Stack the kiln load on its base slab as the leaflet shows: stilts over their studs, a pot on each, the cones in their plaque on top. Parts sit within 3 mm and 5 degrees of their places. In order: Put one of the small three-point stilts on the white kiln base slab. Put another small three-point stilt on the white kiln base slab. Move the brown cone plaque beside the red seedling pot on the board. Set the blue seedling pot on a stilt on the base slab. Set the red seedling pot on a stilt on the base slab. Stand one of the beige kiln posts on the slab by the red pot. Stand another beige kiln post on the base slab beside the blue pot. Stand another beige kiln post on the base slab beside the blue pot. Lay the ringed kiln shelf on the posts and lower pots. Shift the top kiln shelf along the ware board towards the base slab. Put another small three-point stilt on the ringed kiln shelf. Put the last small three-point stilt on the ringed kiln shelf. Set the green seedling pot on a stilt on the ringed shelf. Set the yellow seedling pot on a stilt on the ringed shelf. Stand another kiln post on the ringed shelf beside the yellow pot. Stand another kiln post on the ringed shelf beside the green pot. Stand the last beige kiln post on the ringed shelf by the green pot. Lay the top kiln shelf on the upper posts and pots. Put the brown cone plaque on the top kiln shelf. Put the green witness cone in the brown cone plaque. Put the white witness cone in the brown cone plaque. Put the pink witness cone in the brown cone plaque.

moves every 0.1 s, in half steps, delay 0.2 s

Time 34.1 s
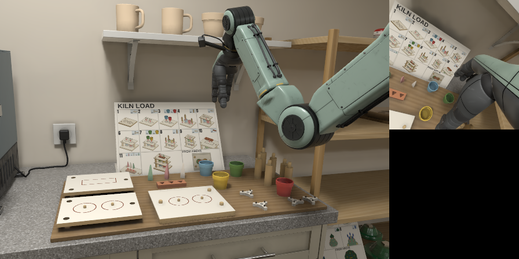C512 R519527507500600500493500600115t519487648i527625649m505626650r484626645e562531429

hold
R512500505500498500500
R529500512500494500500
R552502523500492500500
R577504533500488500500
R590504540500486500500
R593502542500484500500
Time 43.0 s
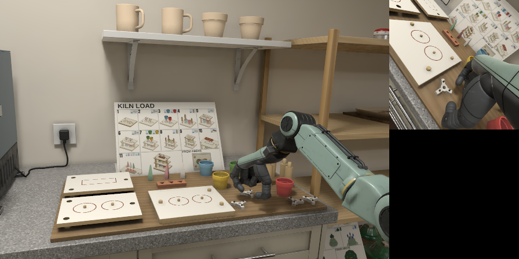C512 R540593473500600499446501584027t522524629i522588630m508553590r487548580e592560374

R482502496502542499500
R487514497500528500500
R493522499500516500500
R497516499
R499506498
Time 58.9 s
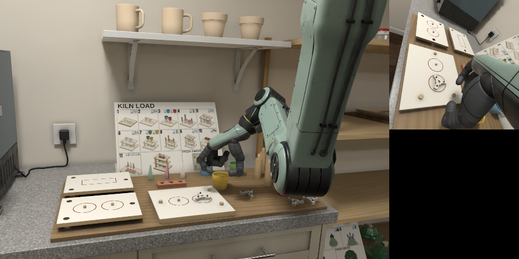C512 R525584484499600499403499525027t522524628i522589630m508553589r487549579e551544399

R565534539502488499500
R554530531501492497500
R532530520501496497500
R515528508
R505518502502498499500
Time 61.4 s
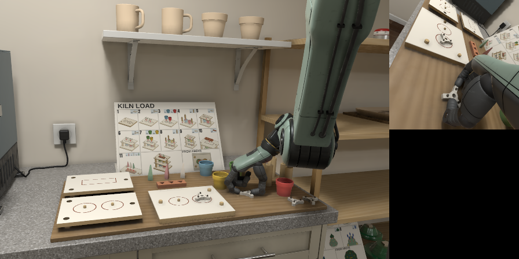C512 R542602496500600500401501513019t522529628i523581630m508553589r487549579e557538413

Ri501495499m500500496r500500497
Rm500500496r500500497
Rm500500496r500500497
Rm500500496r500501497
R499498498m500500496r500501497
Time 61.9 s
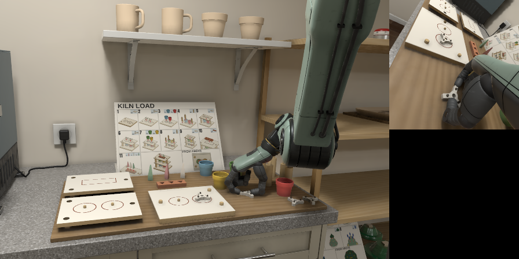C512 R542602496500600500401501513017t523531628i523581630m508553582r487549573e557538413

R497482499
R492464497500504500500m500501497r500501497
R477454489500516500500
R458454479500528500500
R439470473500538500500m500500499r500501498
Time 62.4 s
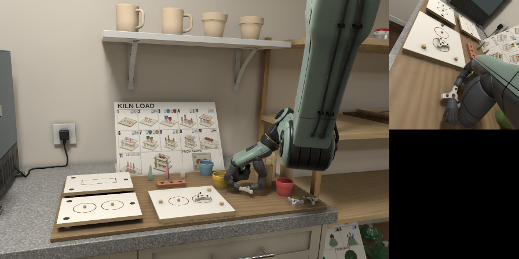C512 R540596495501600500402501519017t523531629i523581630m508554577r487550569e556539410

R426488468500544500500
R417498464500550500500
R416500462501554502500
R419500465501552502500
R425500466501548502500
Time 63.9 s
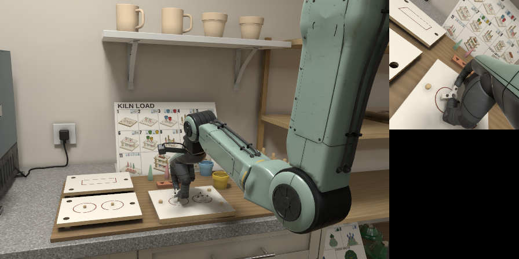C512 R490595473501600500473501596017t523531629i523581630m508554576r487551567e544549371

hold
R502500499498500501500
R502502499
R502506499496500500500
R499510498
R500510500
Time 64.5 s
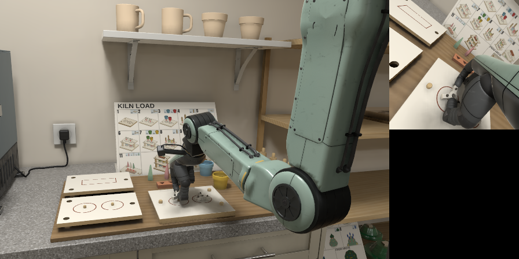C512 R490596473501600499473502596017t523531629i523581630m508554576r487551567e544549372

R500510500
R500508500
R500506500
R500502500
hold
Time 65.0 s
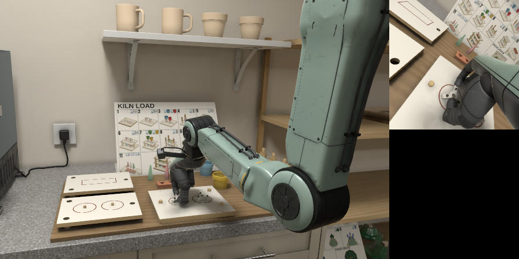C512 R490598473501600497473503596017t523531629i523581630m508554576r487551567e544549372

hold
Ri500496499
Rt500501500i500499500
Rt500499500i500501500
hold
Rt500499500i500501500
Rt500499500i500501500
Rt500496500i500503500
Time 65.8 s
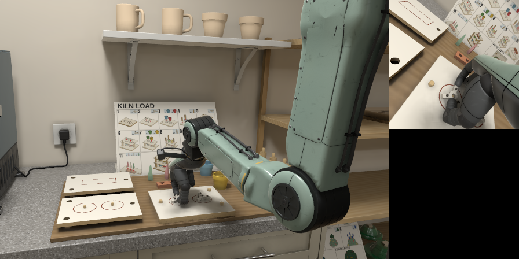C512 R490598473501600497473503596019t523529629i523582630m508554576r487551567e544549372

Rt500492500i499508500m500499504r500499504
Rt500494500i499508500m500499508r500498506
Rt499498500i498507500m500498509r500499506
Ri499504500m500500507r500499507
Rm500500506r500499506
Rr500499505
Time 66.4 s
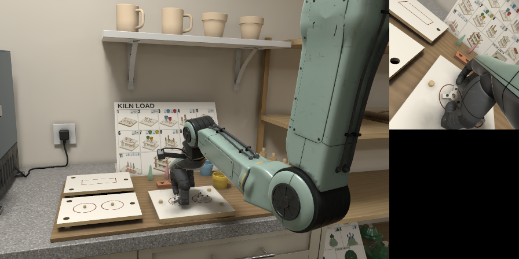C512 R490598473501600497473503596029t522523629i522591630m508552585r487550574e544549372

hold
Ri499500500
R500498500r500500501
R500480500i500499501
R500460500i500498501
R500454500i500498500
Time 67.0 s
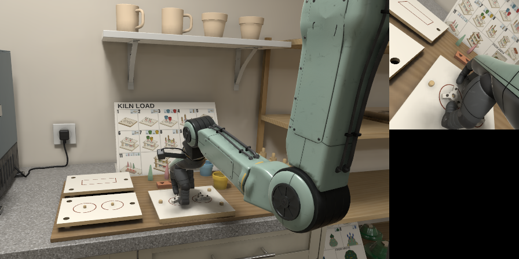C512 R490598473501600497473503596029t522524629i522592630m508552589r487549579e544549372

R500460500
R500476500
Ri500499500
hold
hold
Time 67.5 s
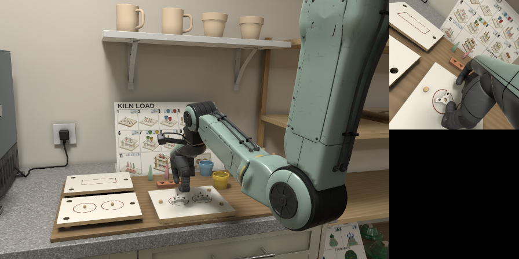C512 R490588472501600497473503596028t522524629i522590630m508552589r487549580e543549373

Rt500499501i500501502m500500501
Rt501494509i500509512m499502514
Rt502482518i503522519m498514539
Rt501471517i504530515m499549555
Rt498472509i506524505m501563544
Rt497481501i507512500m502551519
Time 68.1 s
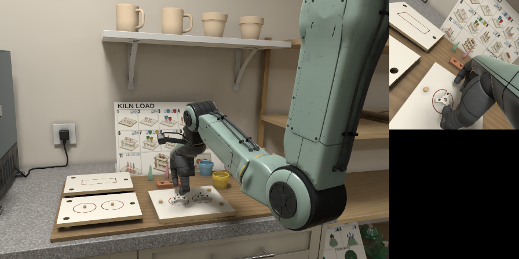C512 R490589473501600497473503596065t523506647i524613650m506567630r487549580e543549373

Rt497492499i505505499m502531503
hold
hold
R498488510t500503501i500498500m500492500
R499478521t500507501i500496500m500489500
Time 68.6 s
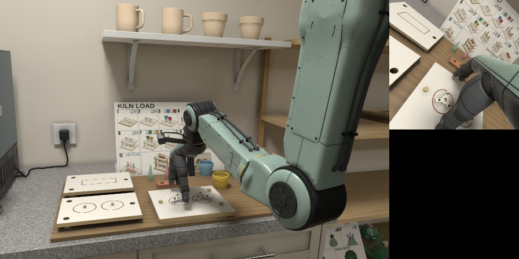C512 R490588473501600497473503596115t520487648i530623650m508625650r487549580e543549373

R498484539t500510501i500494500m500489500
R496498558t500511500i501494498m500491499
R495506574501500502500t500510500m500491500
R495506588503498501500t500510500i501495499m500490500
R495506592504498500500t500510500i500493500m500489500
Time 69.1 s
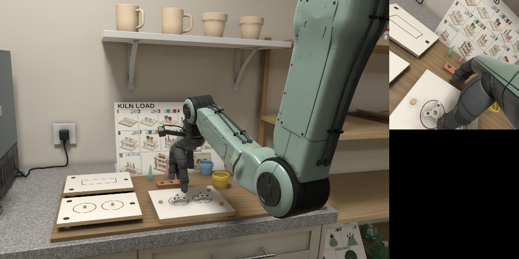C512 R489586485500600497473503596090t520501649i531611650m508609649r487549580e539548384

R494506590t500511500i500491500m500489500
R494508577t500510500i500490500m500489500
R497510560503500501500t500510500i500489500m500490500
R497516538t500510500i500489500m500495500
R498522519t500502500i500494500m500499500
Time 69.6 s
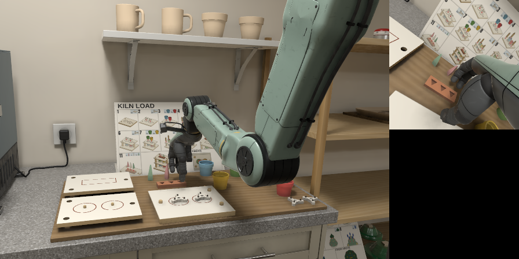C512 R488589508500600498472502596060t520516649i531599650m508592650r487549580e533542402

R501516506503498501500t500501500i500499500m500497500r500500499
Ri500499500m500499500r500499500
Rt500504500i500496500m500499500
Rt500503500i500498500m500499500r499500500
R500502500t500501500m500499500r500501500
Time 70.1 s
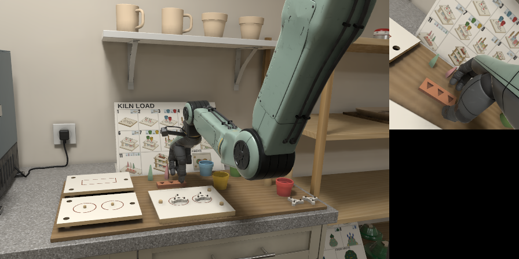C512 R487592511500600499471501596050t520521649i531591650m508588650r487548580e533541404

R500514500502502499500t500501500i500499500
R499524498t500505500i500497500m500498500r500500499
R499526498t500501500i500499500m500501500r500499500
R500520500i500499500
R500510500r500500501
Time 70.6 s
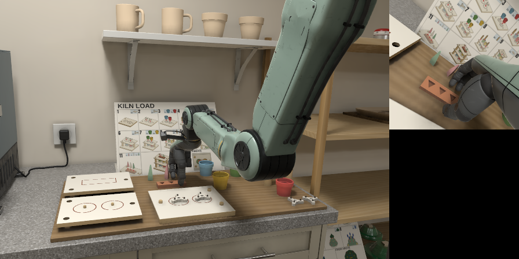C512 R487596511500600500472500596043t520525649i531588650m508587650r486548579e533541403

hold
R499500498
Rt500504500i500497500m500497500
Rt500506500i500495500m500495500
Ri500495500
Rt499505500i500495500m500495500
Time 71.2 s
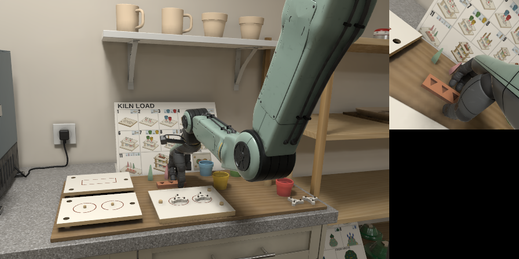C512 R487597511500600500472500596040t520527649i531586650m508586650r486548580e533541403

Rt499504500i500495500m500495500
Rt500505500i500495500m500495500
Rt500505500i500495500m500495500
Rt500504499i500499500m500499500
Rt501508498i499497499m500497499r500500497
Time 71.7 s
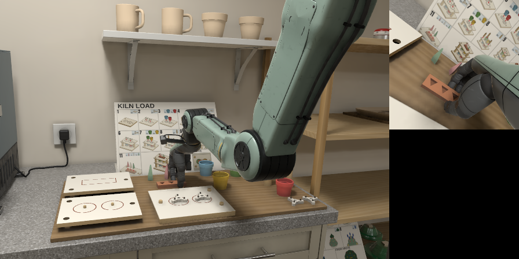C512 R487597511500600500472500596029t519532649i531579650m508580650r486548580e533541403

Rt501513496i499495498m500495497r500500496
Rt501513496i499494498
Rt501514497i499493499m500493498r500500496
Ri499493498
Rr500500497
Rr500501497
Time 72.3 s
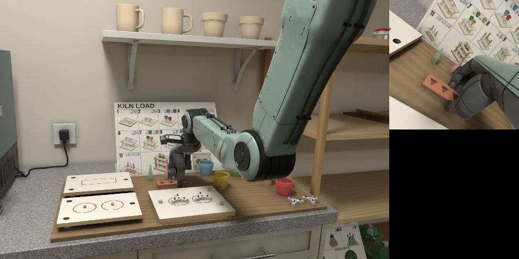C512 R487597511500600500472500596027t520533649i531579650m508579650r486548574e533541403

R500490500
R503472501500498500500r500501497
R511452499500492500500
R524434495500482500500r500501497
R542438490500470500500
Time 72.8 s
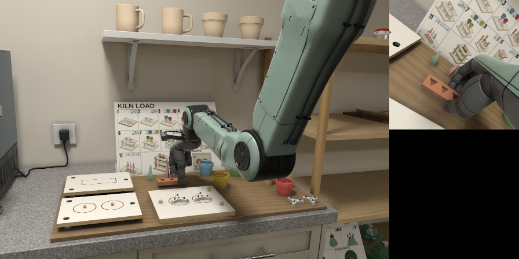C512 R488591511500600500469500595027t519533649i531579650m508579650r486550570e533541403

R559454488500458500500
R570472487498452501500r500502499
R575486484498448501500
R580494484498444501500
R582498485498442501500
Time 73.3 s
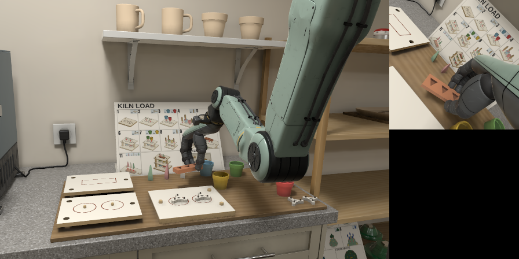C512 R504581507500600501435499576027t519533649i531579650m509579650r486552567e541542404

R586498483498438501500
R587498481498438501500
R588496483499438498500
R588496483499438498500
R585500482497440499500
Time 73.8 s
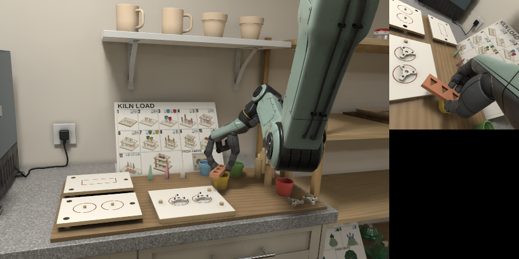C512 R528580502499600501404499527027t519533649i531579650m509579650r486552567e552538413

R581514484497444499500
R573530485497448499500
R555550488497460499500
R536562491497474499500
R518556495499486498500
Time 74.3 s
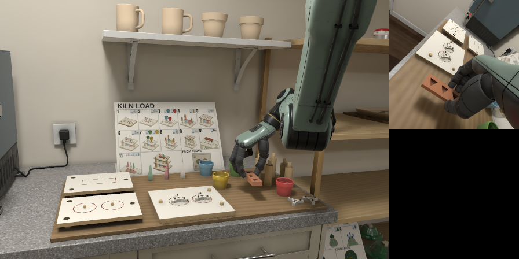C512 R548586498498600501402498478027t519533649i531579650m509579650r486552567e560530425

R506536499
R502518499
hold
hold
hold
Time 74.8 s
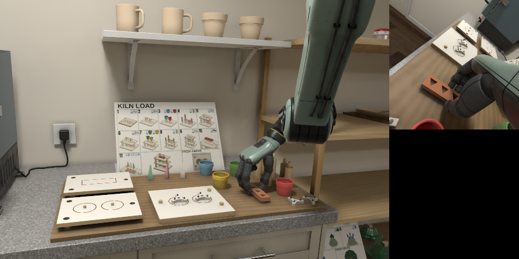C512 R550595497499600500404499472027t519533649i531579650m509579650r486552567e561528428

R497504499
R497508499501498497500
R498508501
R500508500
hold
